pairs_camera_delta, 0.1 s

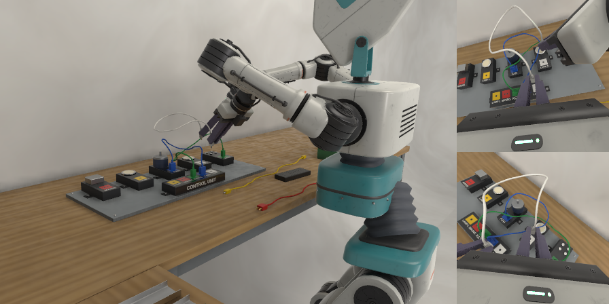R -94 -76 1519, -67 69 27, 10 -28 96, 12. L -52 -45 1411, -51 61 61, 71 -11 70, 12. Base. Camera 474, 3 -97 -25

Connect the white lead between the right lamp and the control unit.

R: position x=-8 y=+22 z=+4 rotation rx=-1.4 ry=+0.5 rz=+3.9 grip=-12 | L: position x=-1 y=+19 z=+11 rotation rx=+4.2 ry=-2.7 rz=-0.1 grip=-12 | base forward=+0 left=+0 turn_left=+0.0
